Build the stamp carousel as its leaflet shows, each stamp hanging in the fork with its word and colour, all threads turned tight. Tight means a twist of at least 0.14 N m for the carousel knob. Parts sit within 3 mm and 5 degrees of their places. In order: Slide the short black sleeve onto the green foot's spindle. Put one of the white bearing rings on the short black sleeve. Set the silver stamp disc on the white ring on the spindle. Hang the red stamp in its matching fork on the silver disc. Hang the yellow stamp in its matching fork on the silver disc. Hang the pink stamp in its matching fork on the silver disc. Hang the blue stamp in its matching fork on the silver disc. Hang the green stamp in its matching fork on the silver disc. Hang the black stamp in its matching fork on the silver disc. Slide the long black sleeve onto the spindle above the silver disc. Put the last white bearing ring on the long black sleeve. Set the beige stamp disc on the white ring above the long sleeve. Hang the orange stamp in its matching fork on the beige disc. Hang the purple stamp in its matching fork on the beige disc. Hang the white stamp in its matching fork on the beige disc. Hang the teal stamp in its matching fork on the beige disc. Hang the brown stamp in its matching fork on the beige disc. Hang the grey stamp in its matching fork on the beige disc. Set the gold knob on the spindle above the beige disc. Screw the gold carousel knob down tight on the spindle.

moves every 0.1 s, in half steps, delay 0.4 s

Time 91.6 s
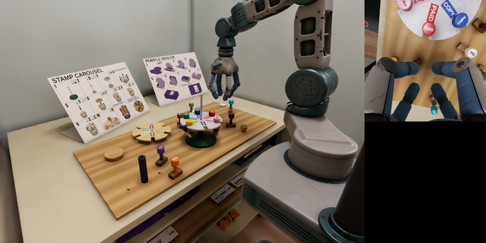C525 R547569462500600500481500598038t500472658i529500658m500529657r472500657e594478412

R500500500
hold
hold
hold
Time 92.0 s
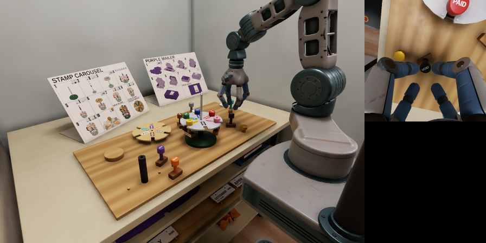C525 R559580463500600500480500598038t500472658i529500658m500529657r472500657e596478414

R500504500500522500500
R498508501500550500500
R498512501500574500500
R500516500500584500500
R500522500500572500500
